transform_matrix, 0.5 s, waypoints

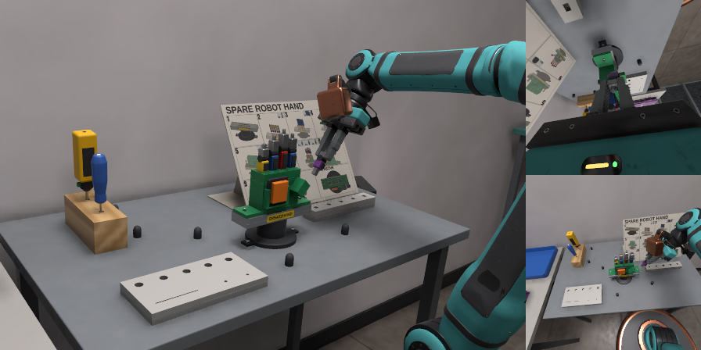R 402 96 194, -6 53 -84, -99 -11 0, 17. Camera -465 864 474, 79 -54 -29, -55 -83 7
matrix: 0.087 -0.994 -0.060 0.402 -0.839 -0.105 0.534 0.096 -0.538 0.004 -0.843 0.194; gripper: 0.017

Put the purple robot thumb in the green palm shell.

matrix: 0.079 -0.994 -0.071 0.385 -0.740 -0.106 0.664 0.128 -0.668 0.001 -0.745 0.187; gripper: 0.000
